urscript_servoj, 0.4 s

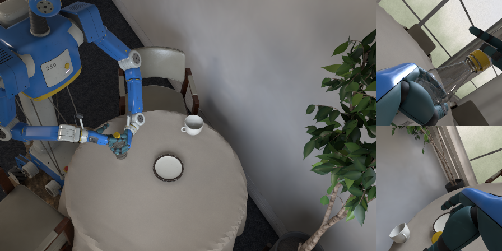R joints -8 12 -19 124 40 -44 47, 468 1 964, 12 92 -37, 99 -12 2, 71, tips 15 -12 123, 15 105 124, 6 44 74. L joints 24 37 -62 78 -9 37 141, 451 -13 837, -36 -93 3, -92 36 13, 3, tips 14 -37 120, 22 -58 121, 5 -51 115. Torso joints 656. Base. Camera 1209 -778 2402, -27 56 -78, 81 58 13
servoj([-0.1338, 0.2176, -0.3304, 2.1665, 0.7045, -0.7709, 0.8173]) # right
rq_move(66) # right
set_thumb([0.015, -0.012, 0.123]) # right
set_index([0.015, 0.105, 0.124]) # right
set_middle([0.006, 0.044, 0.074]) # right
servoj([0.4185, 0.6482, -1.0881, 1.3636, -0.1544, 0.6462, 2.4664]) # left
rq_move(248) # left
set_thumb([0.014, -0.037, 0.120]) # left
set_index([0.022, -0.058, 0.121]) # left
set_middle([0.005, -0.051, 0.115]) # left
set_torso([0.656])
set_base([0.000, 0.000, 0.0000])

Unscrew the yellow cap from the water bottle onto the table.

servoj([0.0016, 0.2409, -0.3701, 2.2419, 0.4897, -1.0660, 0.8691]) # right
set_index([0.015, 0.106, 0.123]) # right
set_middle([0.007, 0.044, 0.074]) # right
servoj([0.1842, 0.5810, -0.8876, 1.5327, -0.1187, 0.3567, 2.2673]) # left
rq_move(255) # left
set_thumb([0.021, -0.071, 0.101]) # left
set_index([0.020, -0.040, 0.114]) # left
set_middle([0.005, -0.048, 0.114]) # left
set_base([0.000, 0.000, 0.0004])
